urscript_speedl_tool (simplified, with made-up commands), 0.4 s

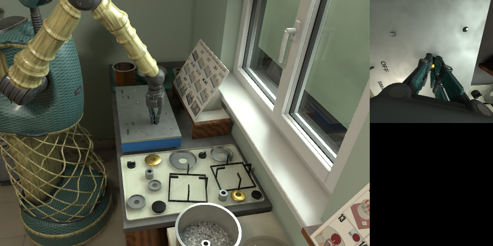R -97 901 1324, 1 100 0, 99 -1 -13, 8. Base. Camera 1006, 3 57 82, 100 -5 0

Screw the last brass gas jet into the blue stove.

speedl(in_tool([0.004, -0.004, 0.000, 0.01, 0.00, -1.74]), a=5)
rq_move(195)
set_base([0.000, 0.000, 0.000])
